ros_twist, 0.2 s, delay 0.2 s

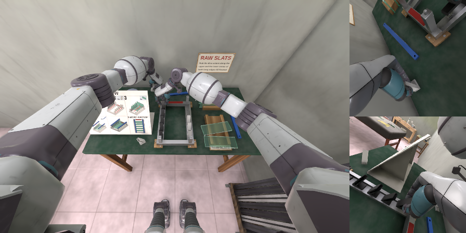R 692 88 91, 0 0 -100, 1 100 0, 6, tips 22 39 153, 24 74 155, 9 56 79. L 923 186 50, 28 44 -85, -12 90 42, 0, tips 22 -41 153, 25 -68 155, 9 -56 79. Base. Head 0 54. Camera 115 0 728, 58 0 -81, 0 -100 0

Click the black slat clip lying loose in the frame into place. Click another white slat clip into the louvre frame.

right_twist: {linear: {x: 0.004, y: 0.005, z: -0.048}, angular: {x: 0.03, y: 0.01, z: -0.03}}
right_gripper: {position: 0.000}
right_thumb: {thumb_x: 0.000, thumb_y: 0.000, thumb_z: 0.000}
right_index: {index_x: 0.000, index_y: 0.000, index_z: 0.000}
right_middle: {middle_x: 0.000, middle_y: 0.000, middle_z: 0.000}
left_twist: {linear: {x: 0.000, y: 0.000, z: 0.000}, angular: {x: 0.00, y: 0.00, z: 0.00}}
left_gripper: {position: 0.000}
left_thumb: {thumb_x: 0.000, thumb_y: 0.000, thumb_z: 0.000}
left_index: {index_x: 0.000, index_y: 0.000, index_z: 0.000}
left_middle: {middle_x: 0.000, middle_y: 0.000, middle_z: 0.000}
cmd_vel: {linear: {x: 0.000, y: 0.000}, angular: {z: 0.00}}
head: {pan: 0.00, tilt: 0.00}
